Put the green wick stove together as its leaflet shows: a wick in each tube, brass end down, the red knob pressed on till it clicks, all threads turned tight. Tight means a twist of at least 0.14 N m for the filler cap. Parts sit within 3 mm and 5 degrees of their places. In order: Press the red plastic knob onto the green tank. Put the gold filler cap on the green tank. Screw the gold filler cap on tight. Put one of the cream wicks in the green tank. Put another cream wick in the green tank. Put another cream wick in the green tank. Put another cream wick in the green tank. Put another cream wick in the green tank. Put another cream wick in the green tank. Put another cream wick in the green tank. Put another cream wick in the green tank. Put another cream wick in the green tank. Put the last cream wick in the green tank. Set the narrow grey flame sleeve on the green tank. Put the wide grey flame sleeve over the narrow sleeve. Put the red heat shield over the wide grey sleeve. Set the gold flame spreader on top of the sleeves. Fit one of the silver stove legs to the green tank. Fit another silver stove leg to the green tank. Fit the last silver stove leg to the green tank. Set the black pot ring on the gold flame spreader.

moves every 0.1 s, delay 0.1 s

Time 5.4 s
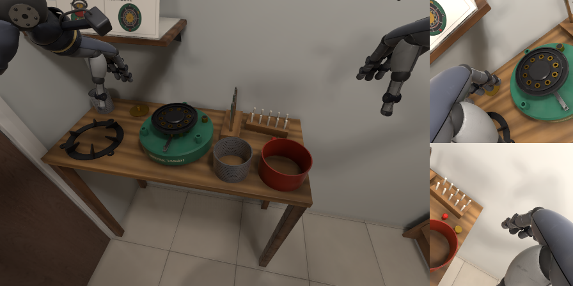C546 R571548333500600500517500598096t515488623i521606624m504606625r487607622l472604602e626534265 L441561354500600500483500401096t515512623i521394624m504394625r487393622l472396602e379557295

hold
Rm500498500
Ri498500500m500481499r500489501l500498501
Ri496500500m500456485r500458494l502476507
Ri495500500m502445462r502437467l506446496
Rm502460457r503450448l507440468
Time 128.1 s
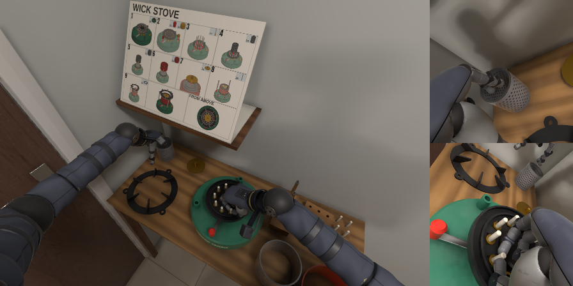C546 R512660329493600506425490565001t518534606i519556608m507543568r490541562l478540555e590619255 L439657391500600500479500402095t515508624i524398626m506398626r490460566l478461560e401600294

Rt500495501i500504500
Rt500496500i499507500m500500503r500500502l500500502
Rt500499499m500500504
Rm500500504
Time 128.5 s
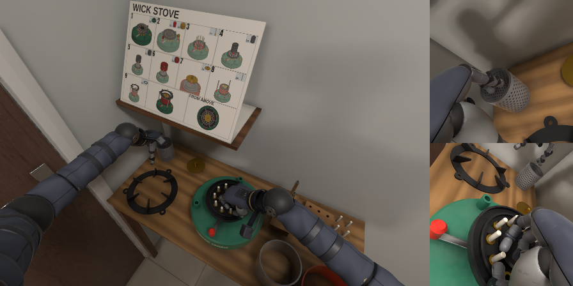C546 R512660329493600506425490565008t518529607i518562608m507543571r490541563l478540557e590619255 L439657391500600500479500402095t515508624i524398626m506398626r490460566l478461560e401600294

Rm500500503r500500502l500500501
R500499500l500500501
R500493500
R501487499r500499501
R507482496l501499502
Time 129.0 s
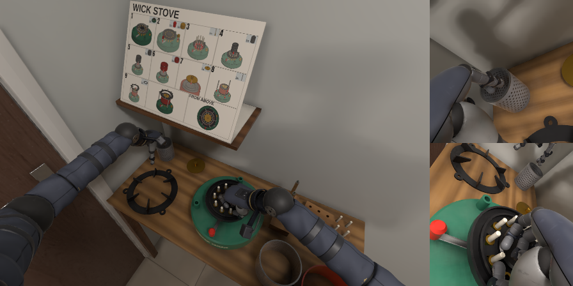C546 R512657328493600506425490565008t518530606i518563608m507543574r490541565l478540558e591618255 L439657391500600500479500402095t515508624i524398626m506398626r490460566l478461560e401600294

R514480491500501500500
R528482484500503500500
R540487478500504500500
R548493477500504500500
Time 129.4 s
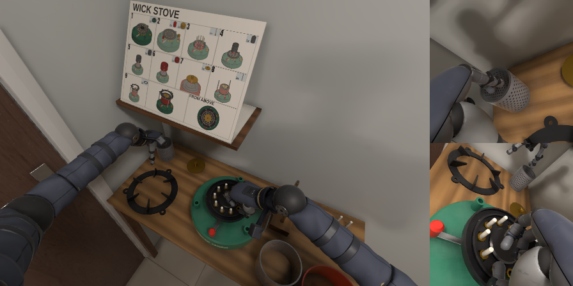C546 R523649322493600507427490568008t518530606i518563608m507543574r491540566l479539560e601615248 L439657391500600500479500402095t515508624i524398626m506398626r490460566l478461560e401600294

R551498480500504500500
R552503484499504500500
R553506488499504500500
R553508492500505500500
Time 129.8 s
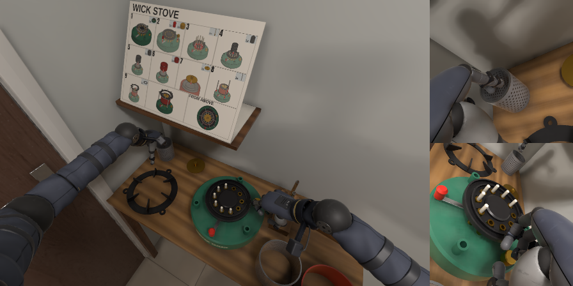C546 R545650315493600507432490572008t518530606i518563608m507543574r491540566l479539560e616605234 L439656391500600500479500402095t515508624i524398626m506398626r490460566l478461560e401600294

R554511495500506500500
R554513498500507500500
R553515501500507500500
R552517504500508500500
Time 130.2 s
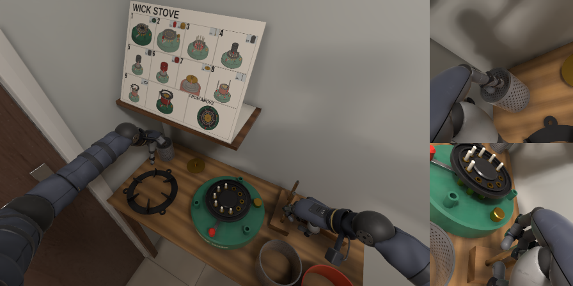C546 R565654314494599508438490578008t518530606i518563608m507543574r491540566l479539560e625593225 L439656391500600500479500402095t515508624i524398626m506398626r490460566l478461560e401600294

R552517507500509500500
R551518508500510500500
R550519509500511500500
R547520509500512500500
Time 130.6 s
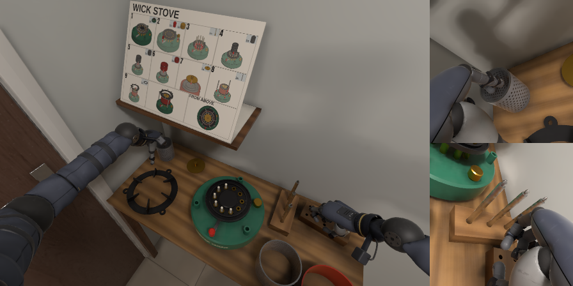C546 R590663318494599509451490587008t518530606i518563608m507543574r491540566l479539560e628589223 L439656391500600500479500402095t515508624i524398626m506398626r490460566l478461560e401600294

R542519509500512499500
R529515507500509499500
R517510505500506499500
R508505502
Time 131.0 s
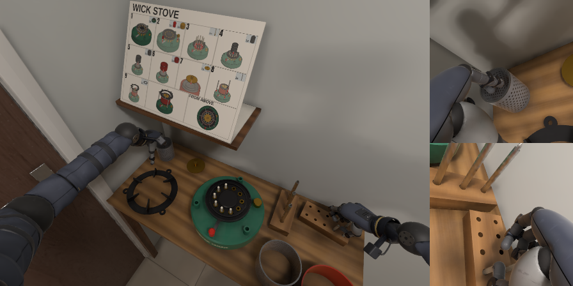C546 R602669321496600509462490592008t518530606i518563608m507543574r491540566l479539560e627591224 L439656391500600500479500402095t515508624i524398626m506398626r490460566l478461560e401600294

R502502501500502500500
R500500500
R500500500500500500500
hold
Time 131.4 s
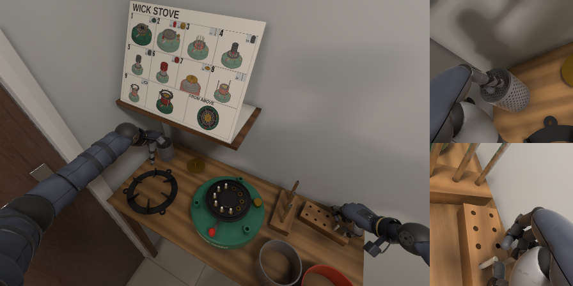C546 R604670321496600509465490593008t518530606i518563608m507543574r491540566l479539560e627591224 L439656391500600500479500402095t515508624i524398626m506398626r490460566l478461560e401600294

hold
R499505500t500501500
R499509500t500502499i500497499m500500499r500501499l500500499
R500511499t500502500i500499500m499500500r499500500
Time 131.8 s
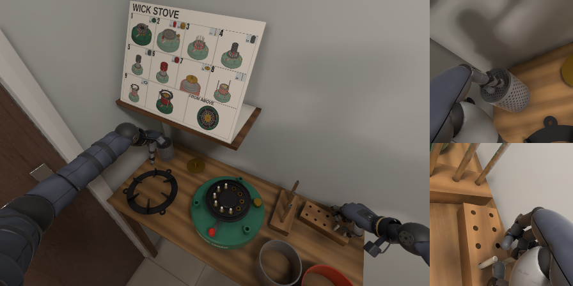C546 R604672321496600509464490593008t518530606i518563608m507543574r491540566l479539560e626592225 L439656391500600500479500402095t515508624i524398626m506398626r490460566l478461560e401600294

R501510499i500498499m500500499
R500507499i500500501m500500501r500500501
Rl500500501
R500500500
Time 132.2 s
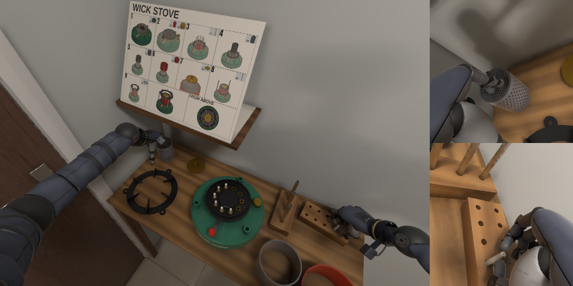C546 R604675321496600509464490593005t518532606i518562608m507543574r490540566l479539559e625594225 L439656391500600500479500402095t515508624i524398626m506398626r490460566l478461560e401600294

hold
Rt500504500i501495499
Ri501494499
Rt500504500
Ri500495500
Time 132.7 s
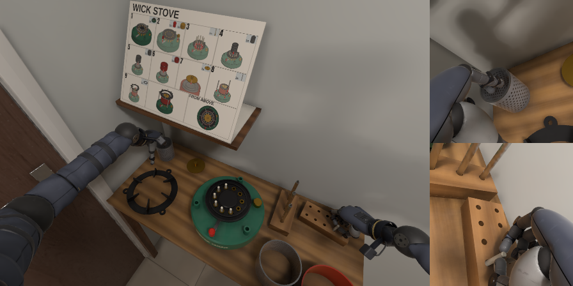C546 R604675321496600509464490593000t518536606i519557608m506543574r490540566l478539560e625594225 L439656391500600500479500402095t515508624i524398626m506398626r490460566l478461560e401600294

Rt500498500i499500500
Rt500499499i500499499m500500499r500500499l500500499
R500499500m500500497r500500497l501500497
R500493500t500502499i500497499
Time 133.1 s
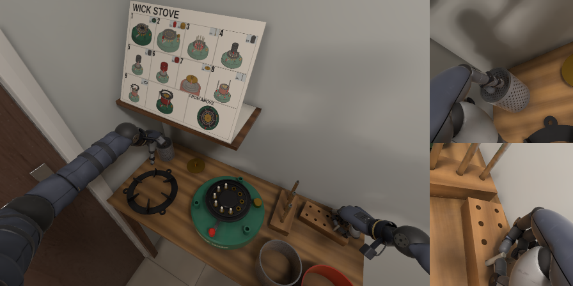C546 R604674321496600509464490593000t518535606i519556607m507543572r490540564l479539558e625594225 L439657391500600500479500402095t515508624i524398626m506398626r490460566l478461560e401600294

R500485500m500500497r500500497l501500497
R500475500m500500497
R499468500r500501498l500501498
R493466503500499500500
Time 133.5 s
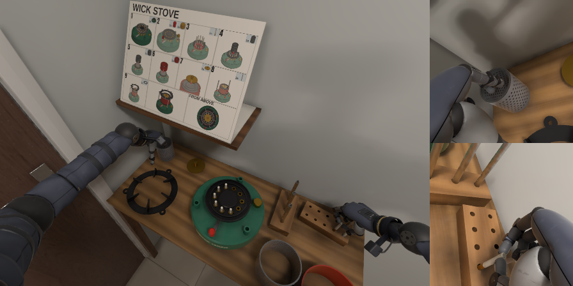C546 R604665321497600509464490593000t518535606i519555607m507543569r490540562l479540556e628588223 L439657391500600500479500402095t515508624i524398626m506398626r490460566l478461560e401600294

R484469505500498500500t500502499
R471473510500498500500
R459477515500497500500
R451480517500496500500
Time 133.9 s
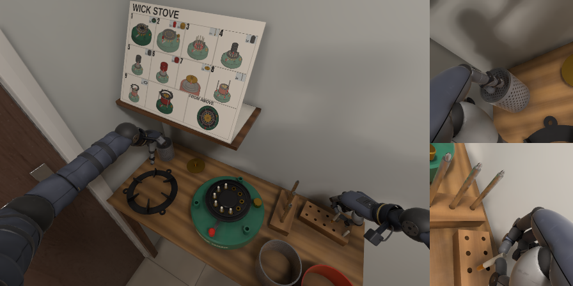C546 R592653325496600509461490592000t518535606i519555607m507543569r490541561l479540555e628588226 L439656391500600500479500402095t515508624i524398626m506398626r490460566l478461560e401600294

R449483517500496500500
R449485518500497501500
R450486518500497501500
R449488517500497500500
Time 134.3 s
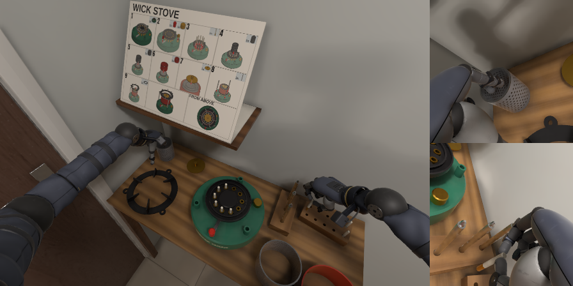C546 R568646333495600509456490589000t518535606i519555607m507543569r490541561l479540555e621599236 L439656391500600500479500402095t515508624i524398626m506398626r490460566l478461560e401600294

R448489518500496500500
R448490518500496500500
R449490518500497500500
R449492517500497500500
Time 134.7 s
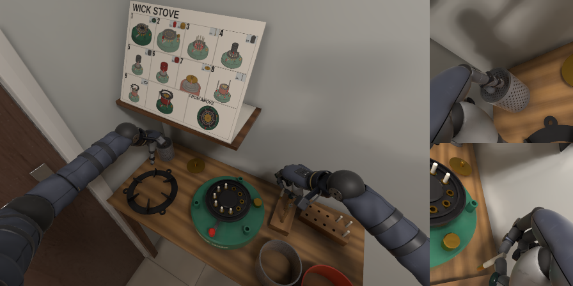C546 R548642340495600508452490587000t518535606i519555607m507543569r490541561l479540555e609607251 L439657391500600500479500402095t515508624i524398626m506398626r490460566l478461560e401600294

R448493517501497500500
R448495518501497500500
R449498518500497500500
R456504515500497500500
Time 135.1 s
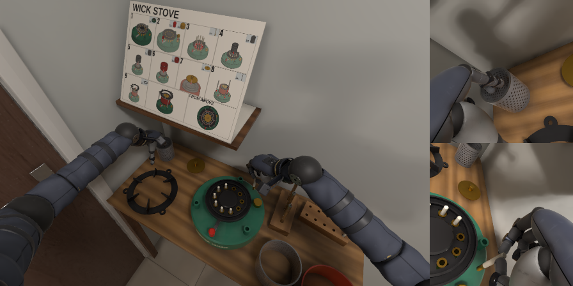C546 R524641349495600508448491585000t518535606i519555607m507543569r490541561l479540555e594611265 L439656391500600500479500402095t515508624i524398626m506398626r490460566l478461560e401600294

R465510512501497500500
R480513507
R492513502500499500500
R499509500
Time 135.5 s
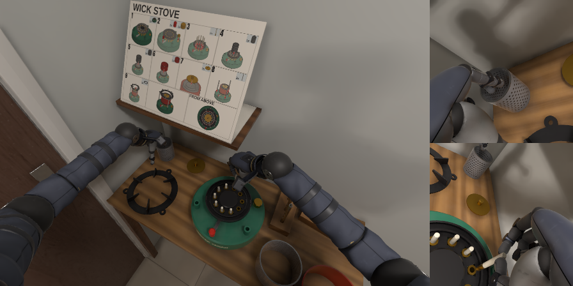C546 R516645351495600508446491584000t518535606i519555607m507543569r490541561l479540555e586613269 L439657391500600500479500402095t515508624i524398626m506398626r490460566l478461560e401600294

hold
hold
hold
R499501499
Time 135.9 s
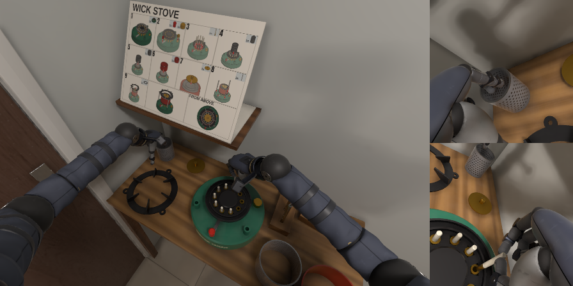C546 R516646351495600508446491583000t518535606i519555607m507543569r490541561l479540555e585613269 L439657391500600500479500402095t515508624i524398626m506398626r490460566l478461560e401600294

R499502498
R499502499
hold
hold
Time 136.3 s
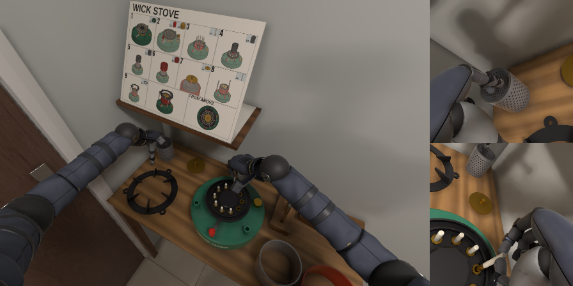C546 R516647351495600508446490583000t518535606i519555607m507543569r490541561l479540555e585614269 L439657391500600500479500402095t515508624i524398626m506398626r490460566l478461560e401600294

hold
R500503499
R500509499
R501517499
R501522499
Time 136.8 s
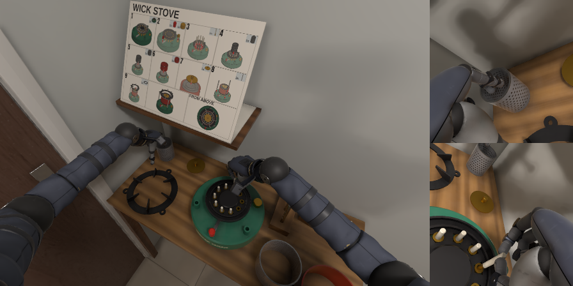C546 R516651351495600508446490583000t518535606i519555607m507543569r490541561l479540555e585614267 L439656391500600500479500402095t515508624i524398626m506398626r490460566l478461560e401600294

R500525499
R500522499
R500514500
hold
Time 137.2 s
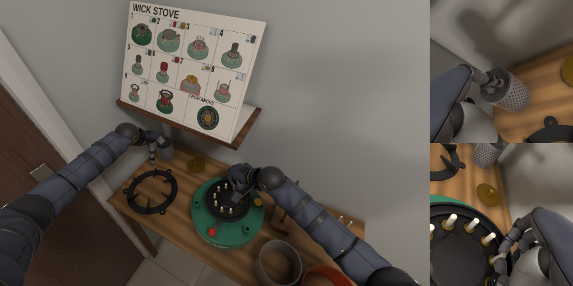C546 R516659350495600508446491583000t518535606i519555607m507543569r490541561l479540555e583616265 L439657391500600500479500402095t515508624i524398626m506398626r490460566l478461560e401600294

hold
hold
hold
Rt500501500i500498499
Ri500499500
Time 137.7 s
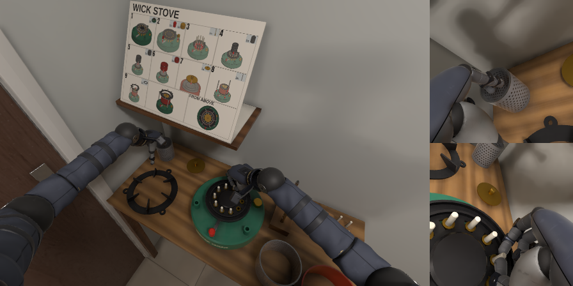C546 R516660351495600508446490583000t518535606i519555607m507543569r490541561l479540555e583616265 L439657391500600500479500402095t515508624i524398626m506398626r490460566l478461560e401600294

Rt500499500i500501500
Rt500498500i500502500
Rt500496500i500504500
Rt500495500i499505500
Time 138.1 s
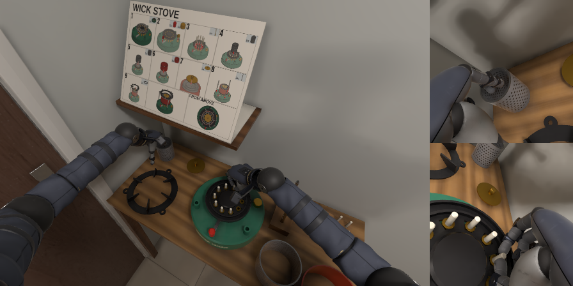C546 R516659351495600508446490583001t517534606i519556608m507543569r490541561l479540555e583616265 L439657391500600500479500402095t515508624i524398626m506398626r490460566l478461560e401600294

Rt500497500i499506500m500500502r500500502l500500502
Rm500500504r500499503
R500499499i500503500m500499503
R500493499m500500502r500500502l500500502
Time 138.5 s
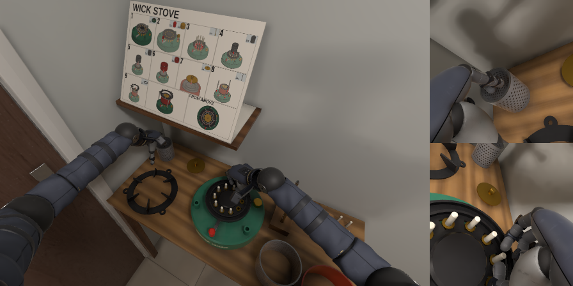C546 R516659351495600508446490583007t517530606i518563608m507543572r491540563l479540557e583616265 L439657391500600500479500402095t515508624i524398626m506398626r490460566l478461560e401600294

R502485500m500501502r500500502
R509477499500501500500
R519473496500502500500l500499501
R534474492500502500500
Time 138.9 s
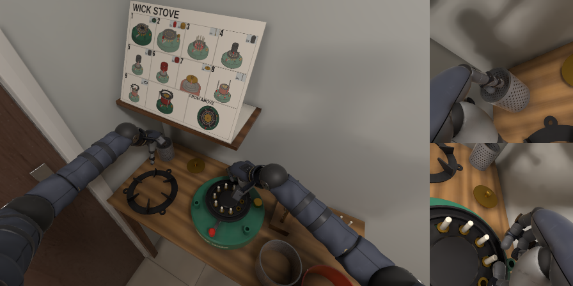C546 R519652350495600508447490584008t518530606i518564608m507544574r491540566l479540559e587615265 L439657391500600500479500402095t515508624i524398626m506398626r490460566l478461560e401600294

R546477490500503500500
R553484489500503500500
R554489488500503501500
R555495488499503500500
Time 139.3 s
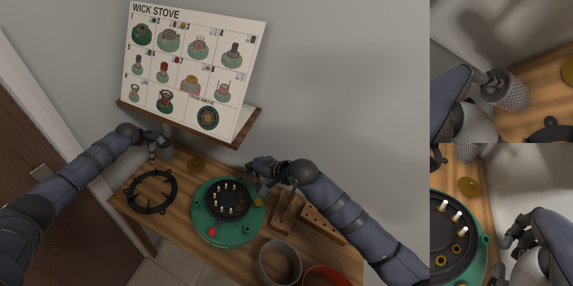C546 R538644346495599509450490586008t518530606i518564608m507544574r491540566l478539559e603610257 L439656391500600500479500402095t515508624i524398626m506398626r490460566l478461560e401600294

R555501488499503500500
R555506488500503500500
R555510487500503500500
R554514487500503500500
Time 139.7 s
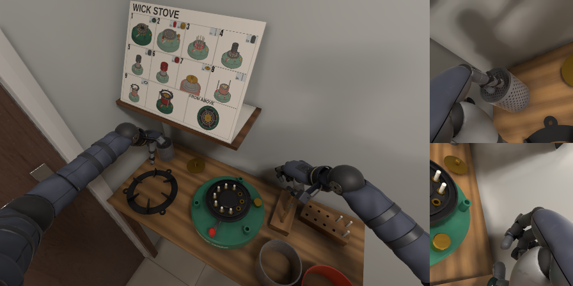C546 R562644341495599509454490588008t518530606i518564608m507544574r491540566l478539559e616603244 L439657391500600500479500402095t515508624i524398626m506398626r490460566l478461560e401600294

R553517488500503500500
R552520487499503500500
R551523487500503500500
R549526487500504500500
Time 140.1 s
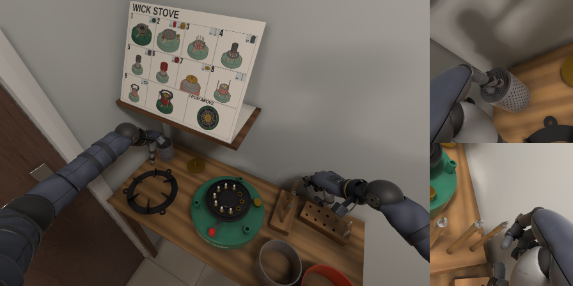C546 R584652336496600509458490590008t518530606i518564608m507544574r491540566l478539559e623596234 L439656391500600500479500402095t515508624i524398626m506398626r490460566l478461560e401600294

R548528488500504500500
R544529489500503500500
R539529490500503499500
R526524493
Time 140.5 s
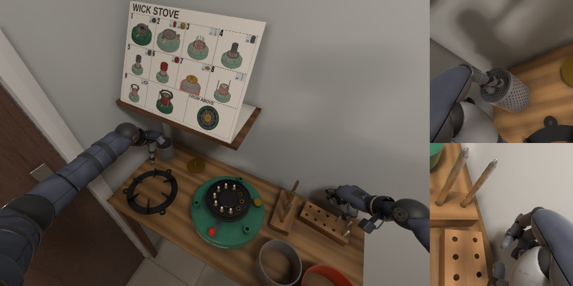C546 R604664331496599509463490592008t518530606i518564608m507544574r491540566l478539559e625594230 L439656391500600500479500402095t515508624i524398626m506398626r490460566l478461560e401600294

R514517496500501500500
R505508498
hold
hold
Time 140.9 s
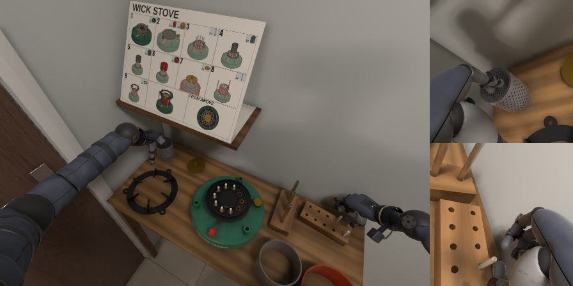C546 R610670329496599509464490593008t518530606i518564608m507544574r491540566l478539559e624596229 L439657391500600500479500402095t515508624i524398626m506398626r490460566l478461560e401600294

hold
R500505500t500501500
R500510500t500502500i500498499m500500499r499500499l501500499
R499512500i500498500m499500500r499500500l501500500
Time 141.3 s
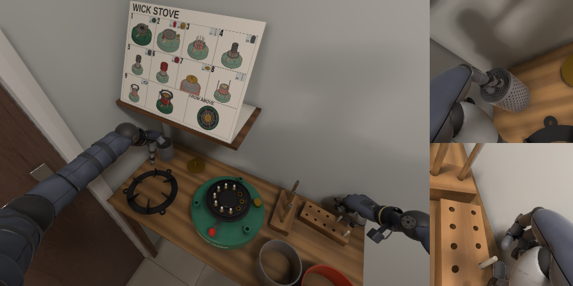C546 R610671329496600509464490593008t518531606i518564608m507544574r491540566l478539559e623597230 L439656391500600500479500402095t515508624i524398626m506398626r490460566l478461560e401600294

R499511500i500498500m500500499
Rt500499500i500501500m500500501r500500501l500500501
R500502500t500500501i500500501
hold
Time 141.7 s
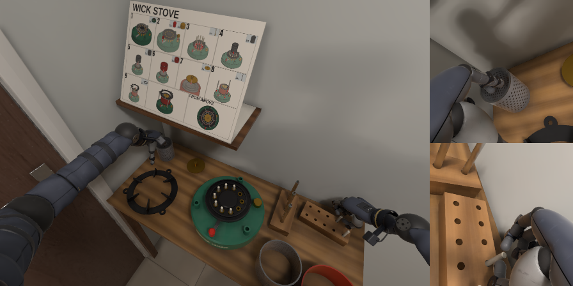C546 R610675329496600509464490593006t518532607i518563608m506544574r490540566l479539560e622598231 L439656391500600500479500402095t515508624i524398626m506398626r490460566l478461560e401600294

Ri500499500
Rt500504500i500496500
Rt500505500i500494500
hold
Ri501494500
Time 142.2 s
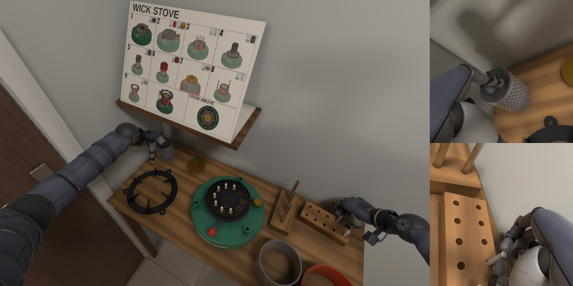C546 R610675329496600509464490593000t518535607i518558609m506544574r490540566l479539560e622598231 L439657391500600500479500402095t515508624i524398626m506398626r490460566l478461560e401600294

Ri501494499
Rt500498499i500498499
R500499500t500500498i500499498m500500498r500501498l500500498
R500493500t500502498i500497498m500500497r500500497
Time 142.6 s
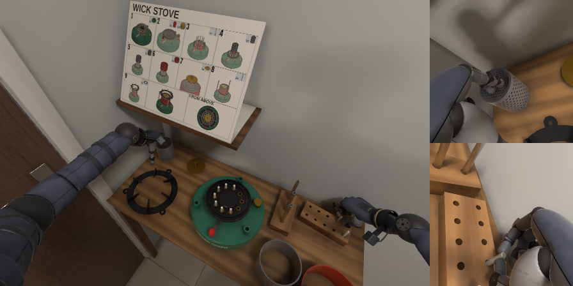C546 R610675329496600509464490593000t517534606i519555608m506544574r490540566l479539559e622598231 L439656391500600500479500402095t515508624i524398626m506398626r490460566l478461560e401600294

R500485500t501504499m500500497r500500497l501500497
R500475500t501503499m500500497r500500497
R499468499m500500497l500501498
R493469499500502500500t500502499r500501498
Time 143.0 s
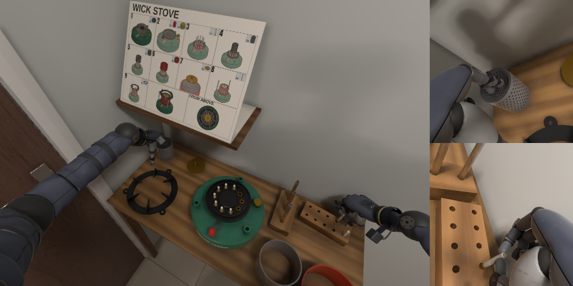C546 R609665329497600509464490593000t518535606i519554608m507544570r490540562l479540556e625593229 L439657391500600500479500402095t515508624i524398626m506398626r490460566l478461560e401600294

R485474499500503500500
R470479497500504500500
R457481494499505500500
R449483493499506500500
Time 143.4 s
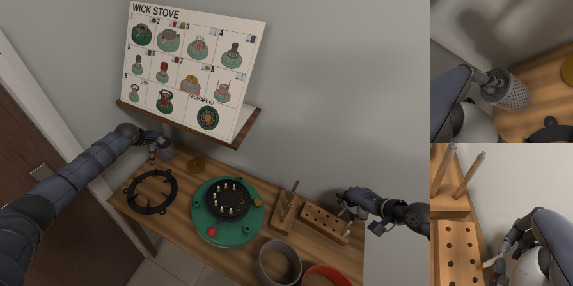C546 R600657328497600509469490594000t517535606i519554608m507544569r490541561l478540555e627591226 L439656391500600500479500402095t515508624i524398626m506398626r490460566l478461560e401600294

R447484493500505501500
R447486493500505501500
R447487494500504500500
R447487495500503500500
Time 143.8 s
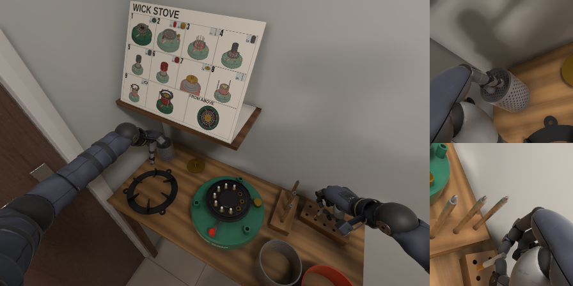C546 R578650325497600509476490597000t517535606i519554608m507544569r490541561l478540555e621600226 L439656391500600500479500402095t515508624i524398626m506398626r490460566l478461560e401600294

R446488496500503500500
R445488497500503500500
R445488499500502500500
R445490502500502500500
